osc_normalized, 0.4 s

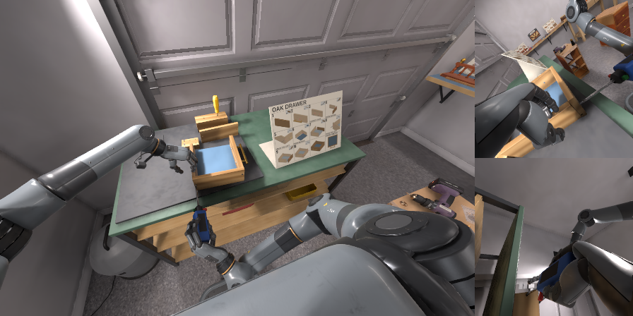R 351 33 48, 100 -6 2, 4 83 56, 36, tips 17 23 123, 26 73 125, 6 77 124, -15 69 121. L 576 42 99, -3 -8 -100, 7 99 -8, 30, tips 17 -23 123, 26 -71 125, 6 -68 124, -15 -70 121. Base. Camera 117 -27 634, 63 -22 -75, -33 -94 0

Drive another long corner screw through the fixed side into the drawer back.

[0.000, 0.000, 0.000, 0.000, 0.000, 0.000, 0.55, 0.000, 0.000, 0.000, 0.000, 0.000, 0.000, 0.000, 0.000, 0.000, 0.000, 0.000, 0.000, 0.000, 0.000, 0.000, 0.000, 0.000, 0.000, 0.32, 0.000, 0.000, 0.000, 0.000, 0.000, 0.000, 0.000, -0.015, 0.004, 0.000, 0.000, 0.000, 0.000, 0.000, 0.000]
